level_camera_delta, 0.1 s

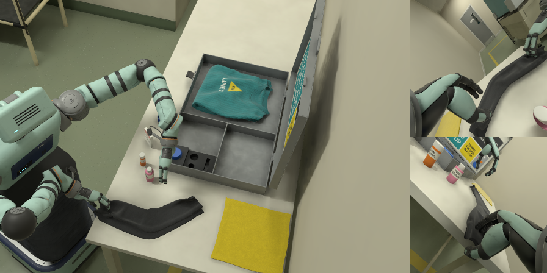R -304 1416 765, 26 96 -7, 93 -27 -25, 42, tips 13 14 105, 18 68 106, 3 69 106. L -74 1311 836, -1 98 -22, 4 22 98, 35, tips 12 -15 104, 18 -63 106, 3 -63 105. Base. Camera 1426, 5 79 62, 100 -6 0

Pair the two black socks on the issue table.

R500500501500500500504t500496500i500501500m500500500 L500500500t500500500i500500500m500500500 B500500500
